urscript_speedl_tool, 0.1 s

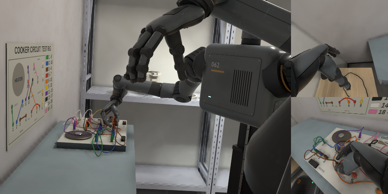R -131 397 1419, 40 74 -54, -91 25 -34, 6, tips 16 30 123, 25 63 125, 6 44 75, -13 40 67. L 29 52 562, 0 100 0, 84 0 55, 96, tips 17 13 122, 29 -106 123, 6 -107 125, -18 -107 121. Base. Camera 468, 1 17 99, 100 -8 0

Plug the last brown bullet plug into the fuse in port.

speedl(in_tool([0.003, -0.004, -0.012, 0.00, 0.00, 0.00]), a=5) # right
rq_move(237) # right
set_thumb([0.000, 0.000, 0.000]) # right
set_index([0.000, 0.000, 0.000]) # right
set_middle([0.000, 0.000, 0.000]) # right
set_ring([0.000, 0.000, 0.000]) # right
speedl(in_tool([0.000, 0.000, 0.000, 0.00, 0.00, 0.00]), a=5) # left
rq_move(0) # left
set_thumb([0.000, 0.000, 0.000]) # left
set_index([0.000, 0.000, 0.000]) # left
set_middle([0.000, 0.000, 0.000]) # left
set_ring([0.000, 0.000, 0.000]) # left
set_base([0.000, 0.000, 0.00])
